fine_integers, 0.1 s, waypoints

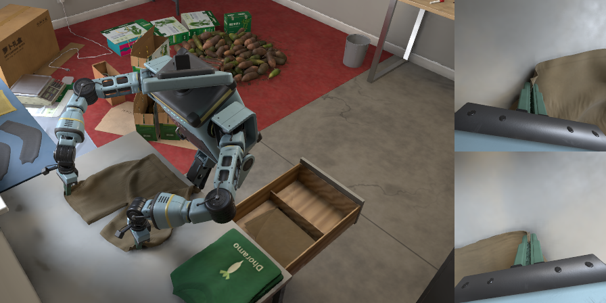R 621 -209 191, 22 1 -98, -2 -100 -1, 4. L 537 235 192, 13 -4 -99, -16 -99 1, 4. Base. Camera 913 1149 1558, -50 -54 -68, -75 66 2
62142,-20888,19093,-31106,380,-3414,410,53731,23549,19217,30994,-2521,2086,359,0,0,0

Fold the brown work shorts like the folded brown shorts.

62517,-21220,20593,-31111,379,-3366,569,54063,23923,20717,31038,-2599,2085,0,4,-1,1
